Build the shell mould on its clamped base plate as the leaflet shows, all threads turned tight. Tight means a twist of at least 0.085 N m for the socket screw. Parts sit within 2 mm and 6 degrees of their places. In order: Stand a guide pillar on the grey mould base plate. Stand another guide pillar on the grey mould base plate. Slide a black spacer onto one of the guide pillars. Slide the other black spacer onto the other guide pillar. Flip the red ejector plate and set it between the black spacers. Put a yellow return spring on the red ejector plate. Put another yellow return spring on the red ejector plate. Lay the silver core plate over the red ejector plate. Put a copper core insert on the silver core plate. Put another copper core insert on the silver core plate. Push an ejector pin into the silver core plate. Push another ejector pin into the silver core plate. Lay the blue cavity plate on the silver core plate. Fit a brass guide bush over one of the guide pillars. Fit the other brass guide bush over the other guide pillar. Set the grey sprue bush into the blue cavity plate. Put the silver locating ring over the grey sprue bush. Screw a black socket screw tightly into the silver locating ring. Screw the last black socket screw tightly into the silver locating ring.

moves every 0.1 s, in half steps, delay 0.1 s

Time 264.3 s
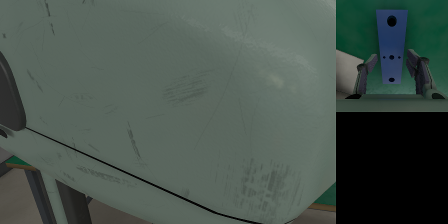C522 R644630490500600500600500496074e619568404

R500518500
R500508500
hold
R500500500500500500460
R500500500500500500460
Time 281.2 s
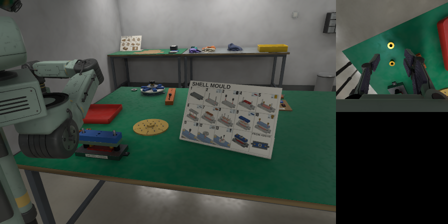C522 R339609510500600500560501580061e419545469

R491558500500502500500
R496542500
R497528501
R498514499
hold
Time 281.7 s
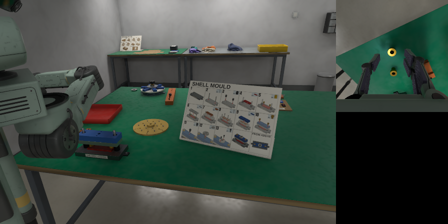C522 R337621510500600499561501579061e418552471

R500500500
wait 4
R499514502500502500480
R499530502
R499538502
R498534499
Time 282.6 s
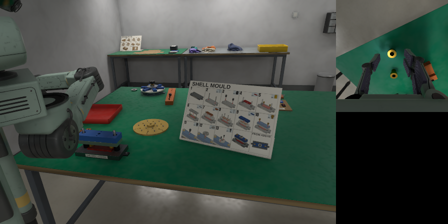C522 R337625511500600499562500579057e418554471

R500520500
R500510500
hold
hold
R500500500502500501460
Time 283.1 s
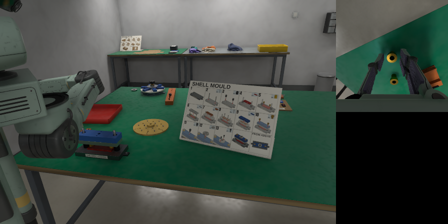C522 R337630511500600499562500579041e417557471

hold
hold
hold
hold
hold
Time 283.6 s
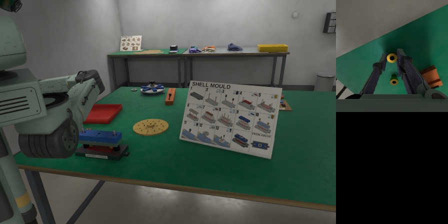C522 R337630511500600500562500579024e418557471

hold
hold
R500484500
R503464499
R520446493
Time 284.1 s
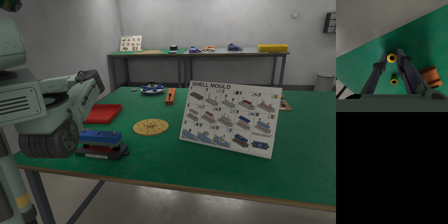C522 R337629511500600500562500579024e418556471

R543440482498502499500
R574442472
R595450462498502499500
R609456458498504499500
R611460458498504499500
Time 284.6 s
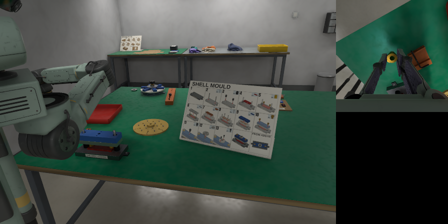C522 R351614505500600501563500578024e434546468

R612464456498504499500
R610468455498504499500e606492450
R613468454498504499500e608510447
R615468455497504501500e605506436
R612470456498504499500e593496427
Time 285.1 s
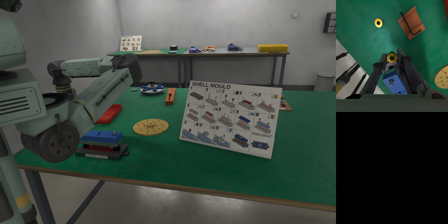C522 R381604493500600501566500575024e464541454

R611472453498504499500
R610474452498504499500
R608474451
R598478453496502498500
R589482457
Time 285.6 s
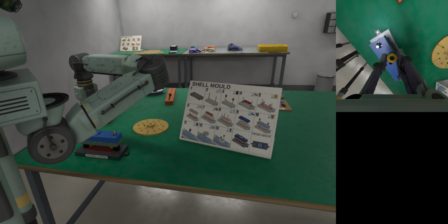C522 R411596480499600501568500573024e488540431

R580484461498502499500
R568484466
R554488472
R544492478e516494449
R534494484e510490460
